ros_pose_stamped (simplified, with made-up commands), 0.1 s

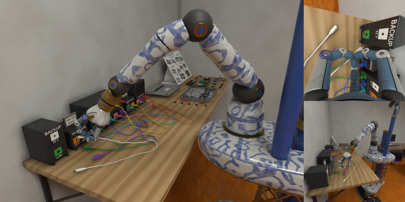R 599 346 106, 53 27 -80, 79 -49 36, 5, tips 0 -10 133, 8 4 131, -10 5 133. Base. Camera 42 841 494, 43 -83 -34, -89 -45 -4
pose: {position: {x: 0.5988, y: 0.3463, z: 0.1063}, orientation: {x: 0.805, y: 0.502, z: 0.314, w: 0.028}}
gripper: {position: 0.0045}
thumb: {thumb_x: 0.0000, thumb_y: -0.0103, thumb_z: 0.1328}
index: {index_x: 0.0083, index_y: 0.0042, index_z: 0.1306}
middle: {middle_x: -0.0098, middle_y: 0.0053, middle_z: 0.1330}
base: {forward: 0.0000, left: 0.0000, turn_left: 0.000}

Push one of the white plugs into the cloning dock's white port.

pose: {position: {x: 0.6026, y: 0.3235, z: 0.1286}, orientation: {x: 0.816, y: 0.451, z: 0.357, w: 0.051}}
gripper: {position: 0.0018}
thumb: {thumb_x: 0.0000, thumb_y: -0.0080, thumb_z: 0.1310}
index: {index_x: 0.0087, index_y: 0.0043, index_z: 0.1310}
middle: {middle_x: -0.0080, middle_y: 0.0033, middle_z: 0.1309}
